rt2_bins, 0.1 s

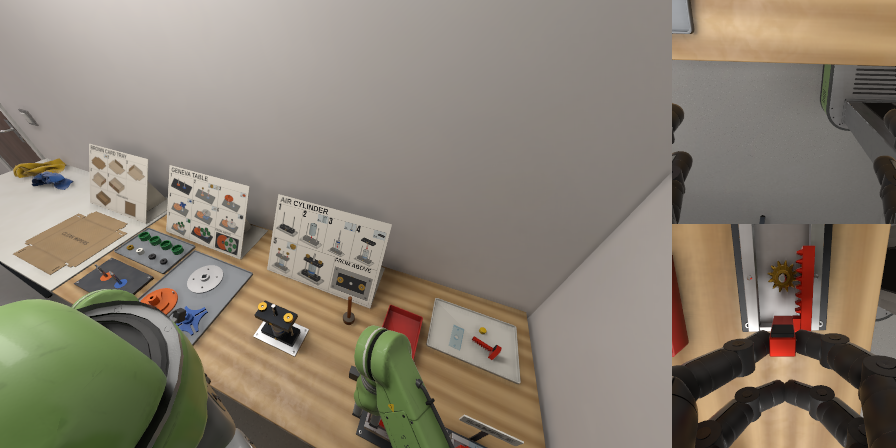R 292 29 110, 0 0 -100, -100 0 0, 9, tips 19 -13 146, 18 12 146, -18 5 143, -18 -5 143. L 152 445 169, 0 0 -100, 0 -100 0, 126, tips 18 74 147, 18 -74 147, -18 -74 147, -18 74 147. Base. Camera 108 34 788, 69 30 -66, 40 -92 0

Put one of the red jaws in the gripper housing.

0 128 128 128 128 128 128 255 128 128 128 128 128 128 128 128 128 128 128 128 128 128 128 128 128 128 0 128 128 128 128 128 128 128 128 128 128 128 128 128 128 128
